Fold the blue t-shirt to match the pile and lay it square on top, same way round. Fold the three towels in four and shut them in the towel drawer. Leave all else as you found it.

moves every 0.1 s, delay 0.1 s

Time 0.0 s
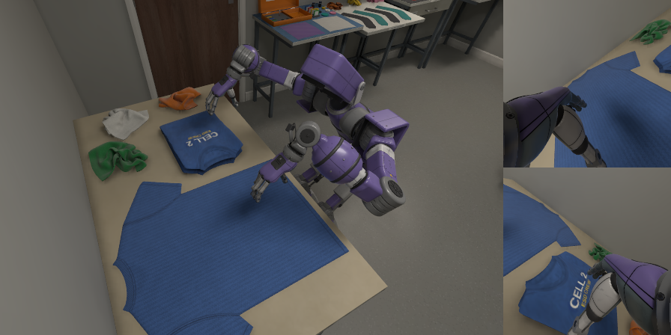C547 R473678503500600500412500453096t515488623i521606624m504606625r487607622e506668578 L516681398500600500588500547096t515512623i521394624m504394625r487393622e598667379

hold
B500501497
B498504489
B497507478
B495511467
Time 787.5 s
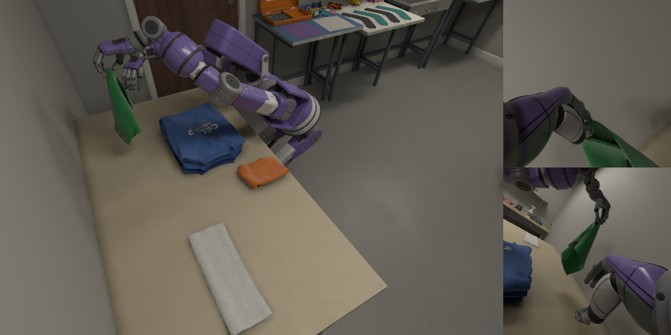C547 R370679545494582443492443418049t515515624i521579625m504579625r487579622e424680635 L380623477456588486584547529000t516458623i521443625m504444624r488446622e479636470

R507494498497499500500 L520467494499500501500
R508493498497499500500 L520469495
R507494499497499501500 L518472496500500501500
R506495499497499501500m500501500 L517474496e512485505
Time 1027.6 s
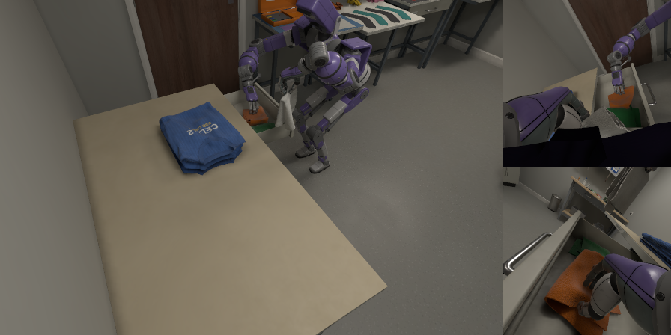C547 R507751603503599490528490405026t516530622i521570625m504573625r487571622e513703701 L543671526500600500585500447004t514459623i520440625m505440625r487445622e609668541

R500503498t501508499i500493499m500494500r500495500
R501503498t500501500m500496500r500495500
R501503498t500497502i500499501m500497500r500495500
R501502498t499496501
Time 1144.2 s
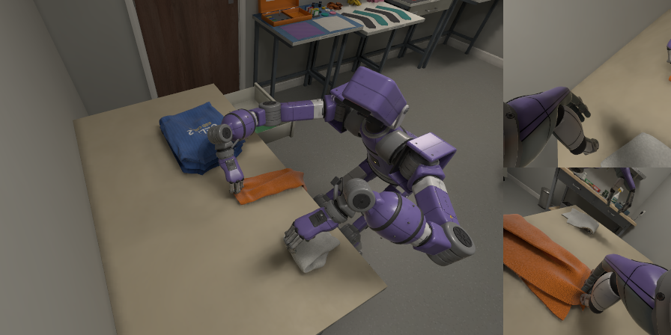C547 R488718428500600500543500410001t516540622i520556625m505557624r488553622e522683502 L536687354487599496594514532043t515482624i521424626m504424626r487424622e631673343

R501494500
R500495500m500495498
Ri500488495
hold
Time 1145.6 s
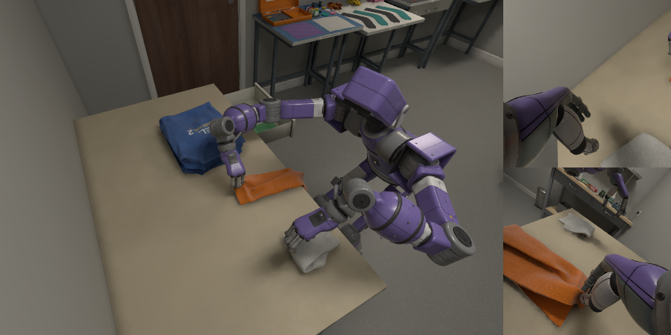C547 R489710429500600500540500408001t516541623i520556625m504557625r488551622e522681504 L536687354487599496594514532043t515482624i521424626m504424626r487424622e631673343

R507479503500505500500
R506481503500504499500
R505484502500503499500
R504488501500502500500t502517493
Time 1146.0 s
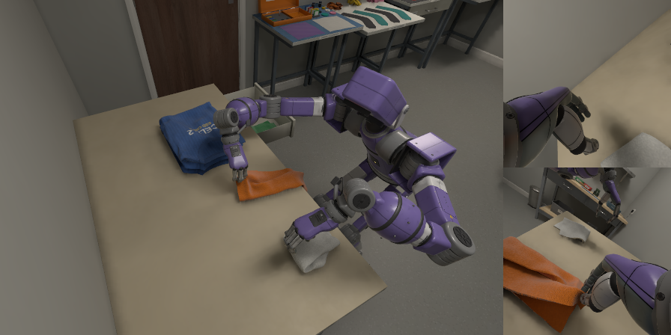C547 R492702430500600500534500406001t516541623i520556625m504557625r488551622e522678507 L536687354487599496594514532043t515482624i521424626m504424626r487424622e631673343

R503490501500502500500
R502494501
hold
hold
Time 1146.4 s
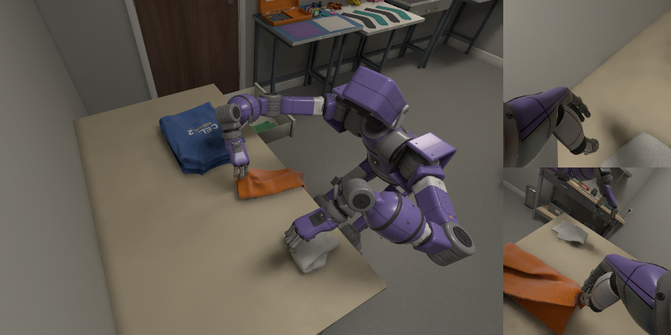C547 R493698430500600500532500405001t516541623i520556625m504557625r488551622e522677508 L536687354487599496594514532043t515482624i521424626m504424626r487424622e631673343

R500500500
hold
R501498500500502500500
R501494500500504500500e500494504
R502489501500506500500
R504484501500508500500
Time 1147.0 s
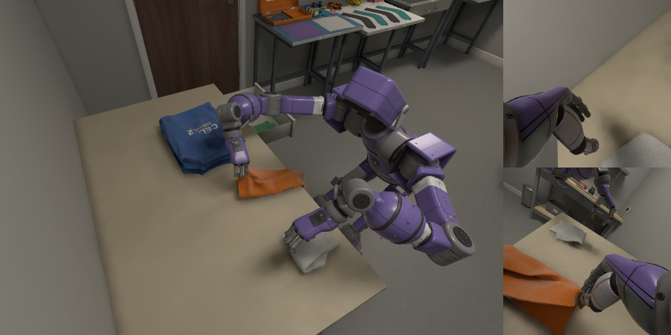C547 R493697431500600500529500404001t516541623i520556625m504557625r488551622e522676508 L536687354487599496594514532043t515482624i521424626m504424626r487424622e631673343

R506479502500511500500
R506475502500514500500
R506471502500516500500t502517493
R507471502500516500500
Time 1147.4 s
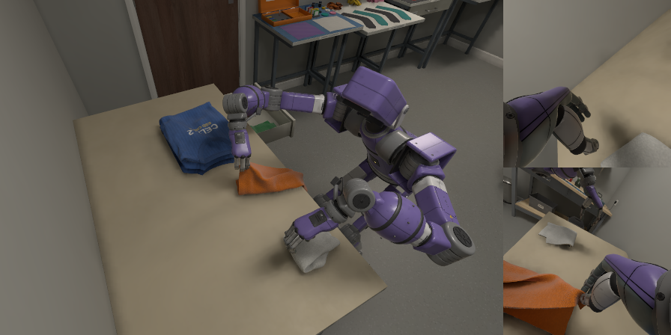C547 R496688431500600500512500401001t515541623i520556625m504557625r488551622e522672512 L536687354487599496594514532043t515482624i521424626m504424626r487424622e631673343

R507472503500516500500m500494497
R506473503500516500500e503482507
R506473502500517500500i500487495
R506474502500517500500
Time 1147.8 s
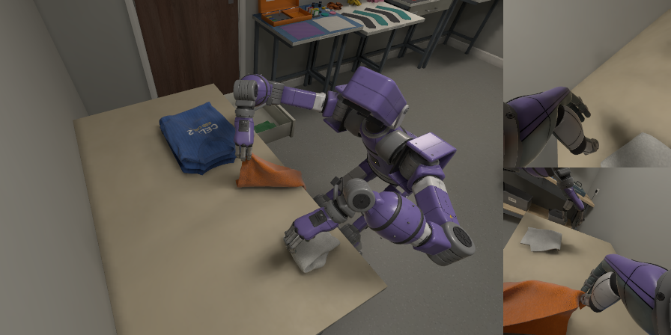C547 R498676432500600500489500401001t515541623i520556625m503557625r488551622e523666515 L536687354487599496594514532043t515482624i521424626m504424626r487424622e631673343

R505474502500516500500
R505475503500516500500
R505475503500516500500
R505477502500516500500
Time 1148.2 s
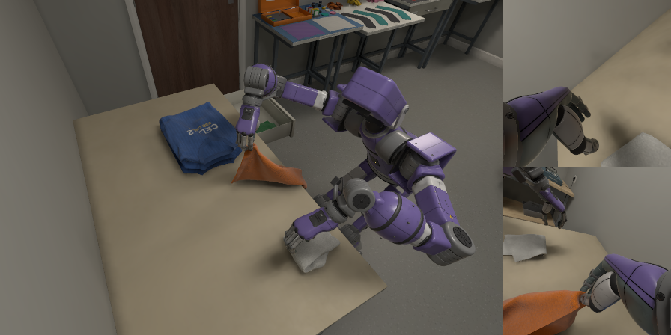C547 R501666433500600500466500406001t515541623i521556625m503557625r488551622e525659516 L536687354487599496594514532043t515482624i521424626m504424626r487424622e631673343

R505477502500516500500
R505477502501516500500
R504477502501516500500
R504477502500517500500e507480495
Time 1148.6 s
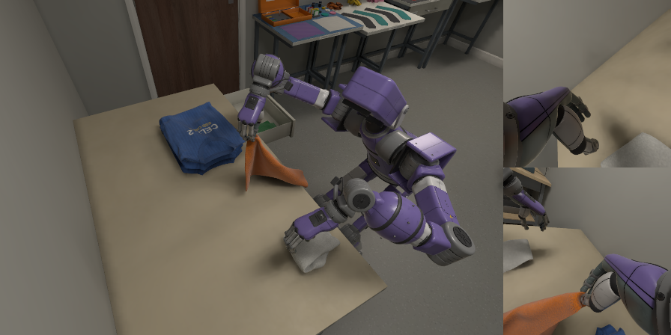C547 R503656434501600500445501416001t515541623i521555625m503557625r488551622e526652515 L536687354487599496594514532043t515482624i521424626m504424626r487424622e631673343

R504478502500516501500e508480496
R504479502500516501500e508480494
R503480502500516500500
R503480502500516500500
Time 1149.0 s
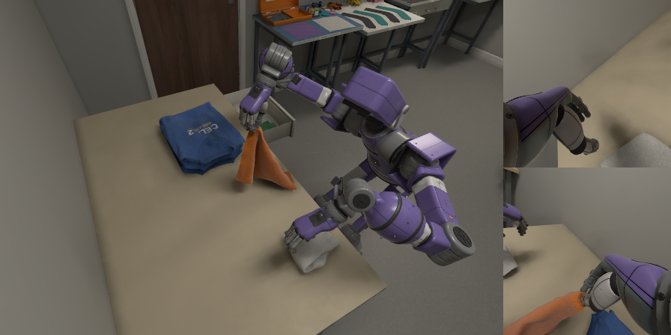C547 R504647435500600500427500431001t514541623i521555625m503557625r488551622e529644512 L536687354487599496594514532043t515482624i521424626m504424626r487424622e631673343

R503481502500515500500
R503484501500513500500
R502488501500511500500
R502491501501508500500
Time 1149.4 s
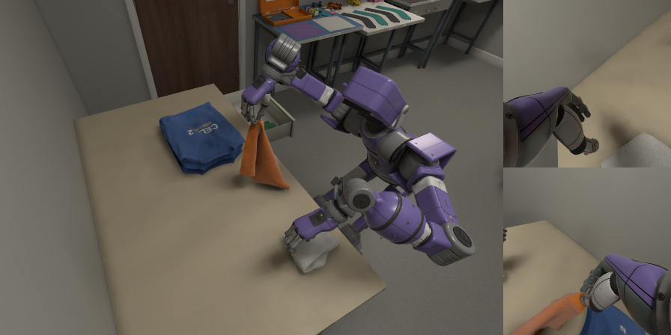C547 R505640436501600500415500447001t514541623i521555625m503557625r488551622e532638509 L536687354487599496594514532043t515482624i521424626m504424626r487424622e631673343

R501494501501505500500
hold
hold
hold
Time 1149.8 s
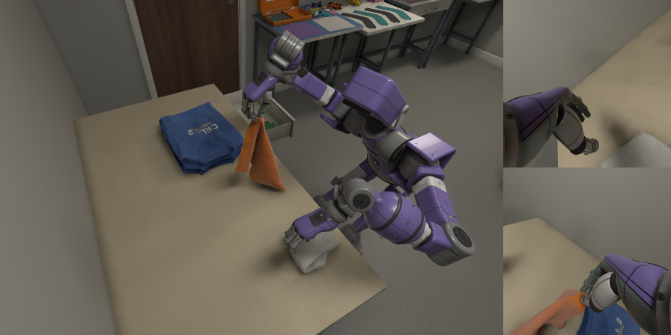C547 R506638436501600501412501453001t514541623i521555625m503557625r488551622e534636507 L536687354487599496594514532043t515482624i521424626m504424626r487424622e631673343

hold
hold
hold
hold
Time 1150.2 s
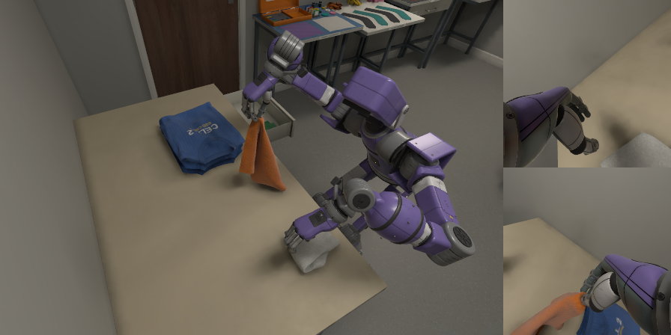C547 R506638436500600501412501453001t514541623i521555625m503557625r488551622e534636507 L536687354487599496594514532043t515482624i521424626m504424626r487424622e631673343

B496500500
B487500500
B473500500
B460500500
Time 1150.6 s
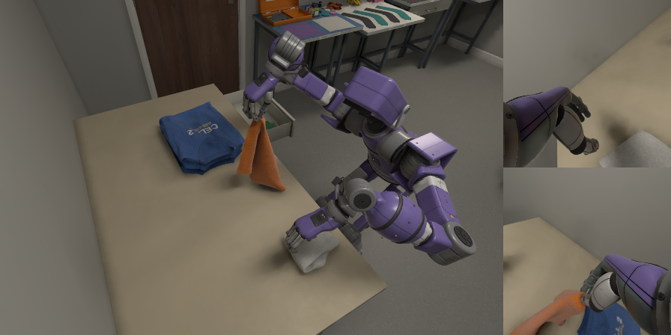C547 R508639437501600501412501453001t514541623i521555625m503557625r488551622e535636508 L538688355487599496594513532043t515482624i521424626m504424626r487424622e633673344

R503498501499500501500 B448500500
B440500500
B435500500
B434499500
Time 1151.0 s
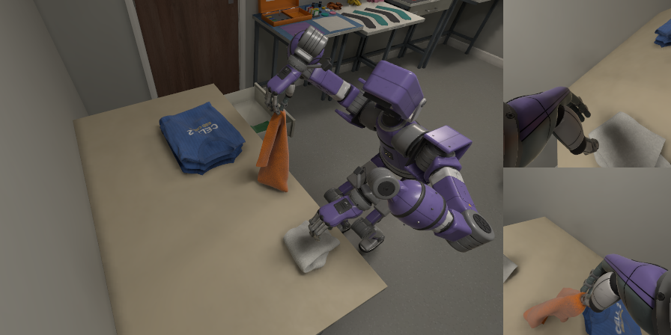C547 R527639448500600500412500453001t514541623i521555625m503557625r488551622e553636517 L558687366487599496594514532043t515482624i521424626m504424626r487424622e650673354

B435499500
B440500500
B447500500
B455500500
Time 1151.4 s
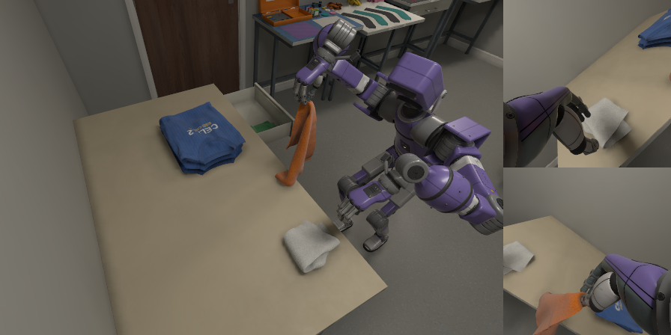C547 R550638461500600500412500453001t514541623i521555625m503557625r488551622e576636530 L581687379487599496594514532043t515482624i521424626m504424626r487424622e674673366

B468500500
B482500500
hold
hold
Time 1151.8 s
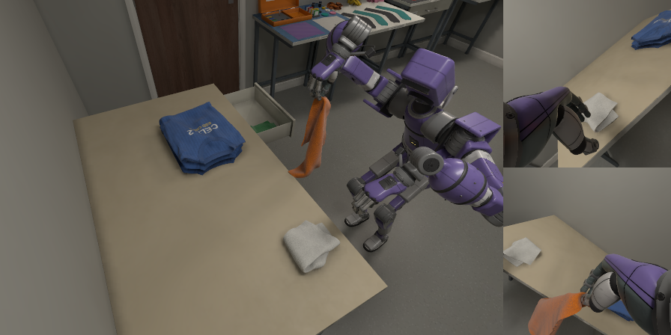C547 R561638466500600500412500453001t514541623i521555625m503557625r488551622e589636537 L591687384487599496594514532043t515482624i521424626m504424626r487424622e686673373

hold
hold
hold
hold
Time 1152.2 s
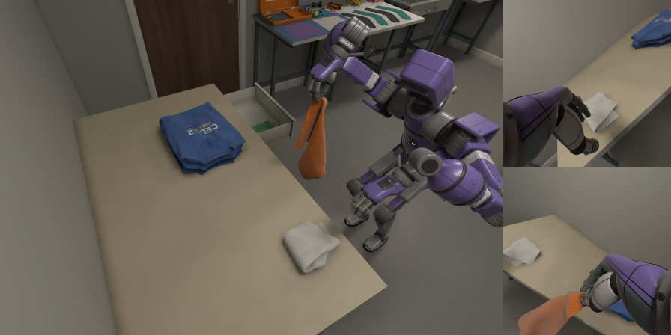C547 R560638466500600500412500453001t514541623i521555625m503557625r488551622e588636537 L591687384487599496594514532043t515482624i521424626m504424626r487424622e686673373

hold
hold
hold
hold
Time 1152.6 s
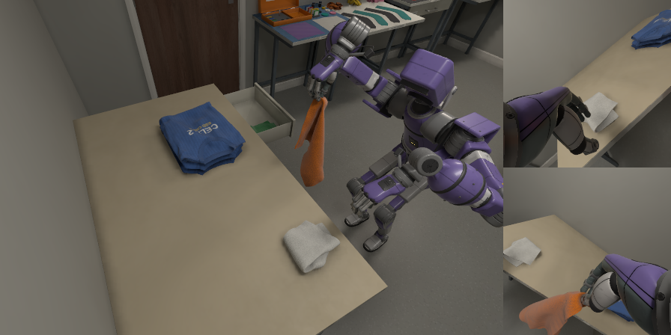C547 R560638466500600500412500453001t514541623i521555625m503557625r488551622e588636537 L591687384487599496594514532043t515482624i521424626m504424626r487424622e686673373

hold
hold
hold
hold
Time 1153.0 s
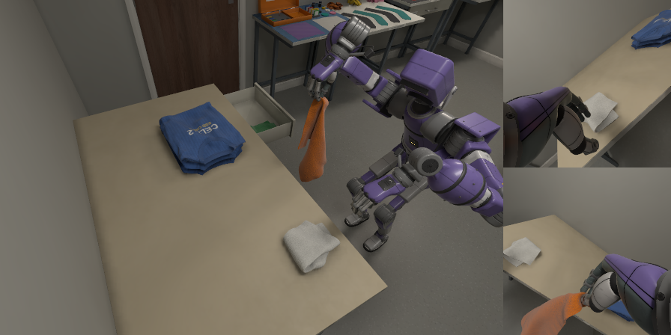C547 R560638466500600500412500453001t514541623i521555625m503557625r488551622e589636537 L591687384487599496594514532043t515482624i521424626m504424626r487424622e686673373

hold
hold
hold
hold
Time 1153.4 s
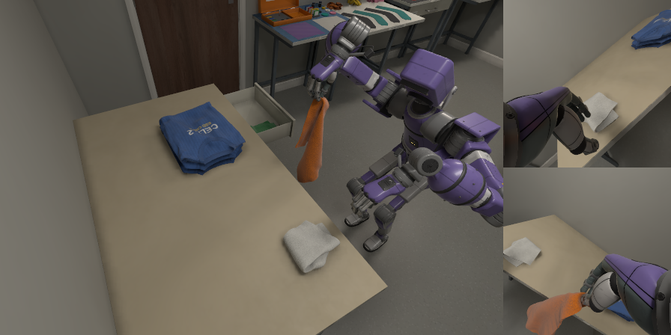C547 R560638466500600500412500453001t514541623i521555625m503557625r488551622e588636537 L591687384487599496594514532043t515482624i521424626m504424626r487424622e686673373

hold
hold
hold
hold
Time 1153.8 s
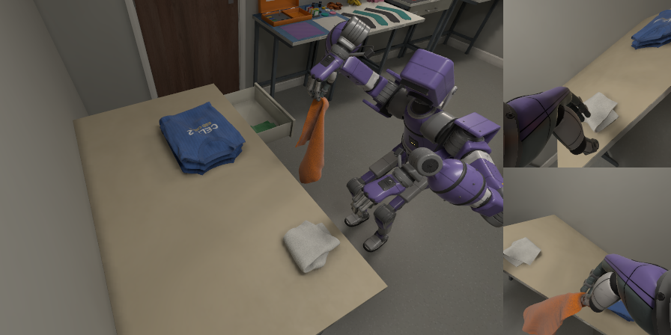C547 R560638466500600500412500453001t514541623i521555625m503557625r488551622e588636537 L591687384487599496594514532043t515482624i521424626m504424626r487424622e686673373

hold
hold
hold
hold
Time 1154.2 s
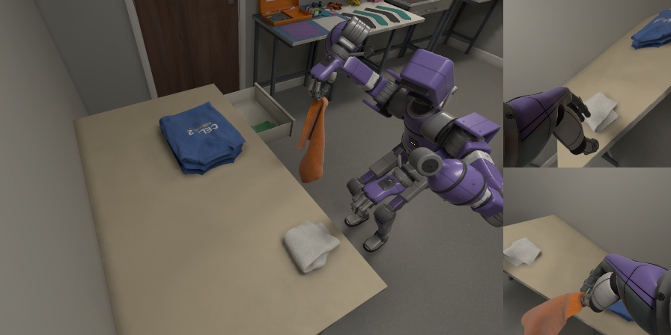C547 R560638466500600500412500453001t514541623i521555625m503557625r488551622e588636537 L591687384487599496594514532043t515482624i521424626m504424626r487424622e686673373

hold
hold
hold
hold
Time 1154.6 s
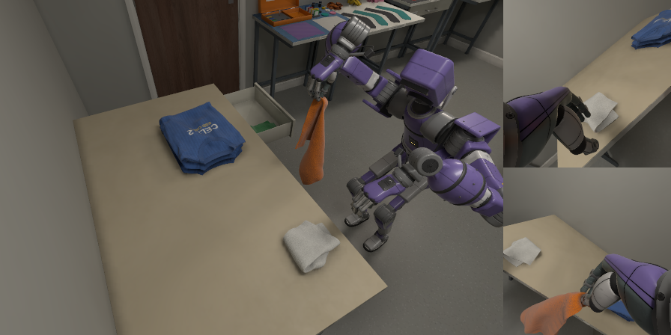C547 R560638466500600500412500453001t514541623i521555625m503557625r488551622e588636537 L591687384487599496594514532043t515482624i521424626m504424626r487424622e686673373

hold
hold
hold
hold
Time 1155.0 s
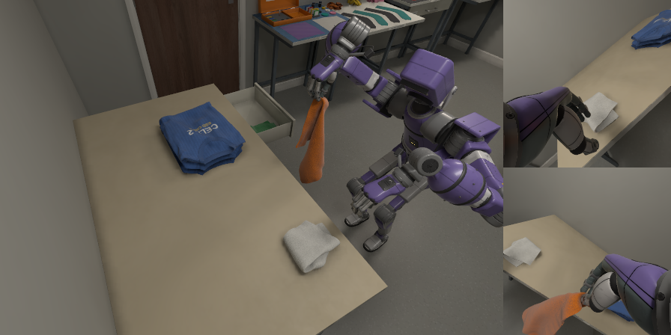C547 R560638466500600500412500453001t514541623i521555625m503557625r488551622e588636537 L591687384487599496594514532043t515482624i521424626m504424626r487424622e686673373

hold
hold
hold
hold
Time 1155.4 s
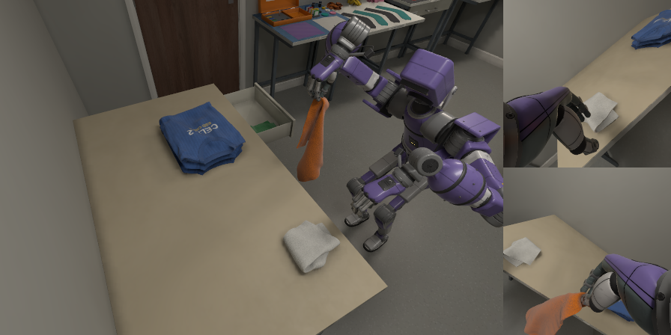C547 R560638466500600500412500453001t514541623i521555625m503557625r488551622e588636537 L591687384487599496594514532043t515482624i521424626m504424626r487424622e686673373

hold
hold
hold
hold
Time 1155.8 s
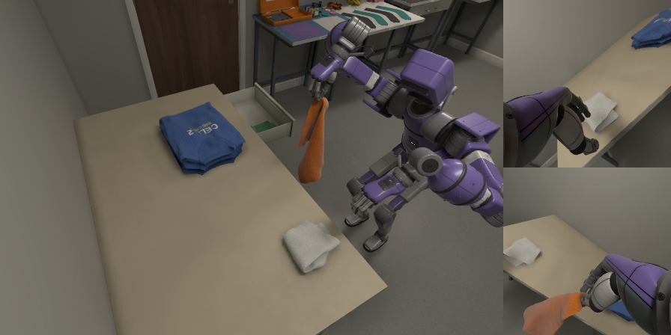C547 R560638466500600500412500453001t514541623i521555625m503557625r488551622e588636537 L591687384487599496594514532043t515482624i521424626m504424626r487424622e686673373

hold
hold
hold
hold
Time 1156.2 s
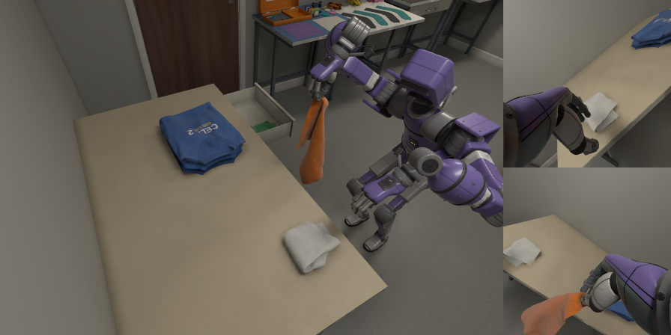C547 R560638466500600500412500453001t514541623i521555625m503557625r488551622e588636537 L591687384487599496594514532043t515482624i521424626m504424626r487424622e686673373

hold
hold
hold
hold
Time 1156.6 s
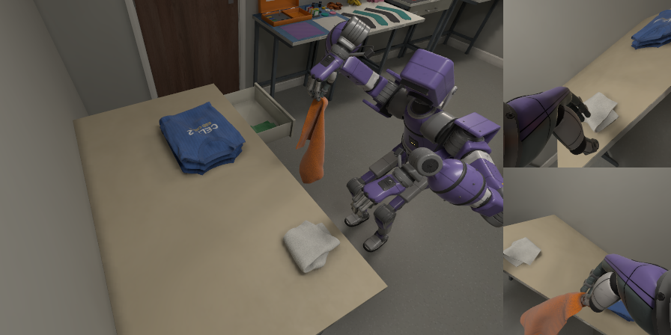C547 R560638466500600500412500453001t514541623i521555625m503557625r488551622e588636537 L591687384487599496594514532043t515482624i521424626m504424626r487424622e686673373

hold
hold
hold
hold
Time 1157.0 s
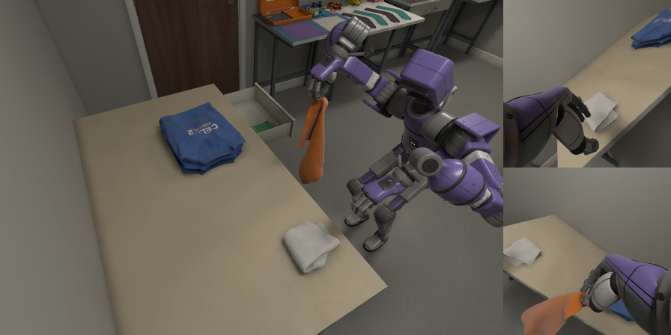C547 R560638466500600500412500453001t514541623i521555625m503557625r488551622e588636537 L591687384487599496594514532043t515482624i521424626m504424626r487424622e686673373

hold
hold
hold
hold
